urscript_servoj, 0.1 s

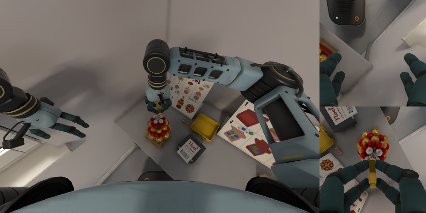R joints 89 17 -80 105 91 -100 -18, 384 8 330, 0 0 -100, -27 96 0, 5, tips 18 -12 129, 19 10 130, -19 11 131, -19 -11 130. L joints 89 104 -72 144 105 -100 -47, 275 331 345, -1 -1 -100, -3 100 -1, 103, tips 19 60 131, 19 -60 131, -19 -59 131, -19 59 131. Torso joints 770. Base. Head 0 54. Camera 126 2 701, 58 0 -81, 0 -100 0
servoj([1.5568, 0.3036, -1.3961, 1.8294, 1.5960, -1.7384, -0.3208]) # right
rq_move(243) # right
set_thumb([0.018, -0.012, 0.129]) # right
set_index([0.019, 0.010, 0.130]) # right
set_middle([-0.019, 0.011, 0.131]) # right
set_ring([-0.019, -0.011, 0.130]) # right
servoj([1.5492, 1.8073, -1.2510, 2.5120, 1.8266, -1.7377, -0.8137]) # left
rq_move(19) # left
set_thumb([0.019, 0.060, 0.131]) # left
set_index([0.019, -0.060, 0.131]) # left
set_middle([-0.019, -0.059, 0.131]) # left
set_ring([-0.019, 0.059, 0.131]) # left
set_torso([0.770])
set_base([0.000, 0.000, 0.0000])
set_head([-0.0005, 0.9483])

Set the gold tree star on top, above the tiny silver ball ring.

servoj([1.5469, 0.3106, -1.4002, 1.8356, 1.5874, -1.7260, -0.3056]) # right
rq_move(255) # right
set_thumb([0.018, 0.010, 0.117]) # right
set_index([0.019, -0.024, 0.107]) # right
set_middle([-0.019, -0.025, 0.105]) # right
set_ring([-0.019, 0.025, 0.105]) # right
servoj([1.5491, 1.8065, -1.2508, 2.5119, 1.8267, -1.7380, -0.8127]) # left
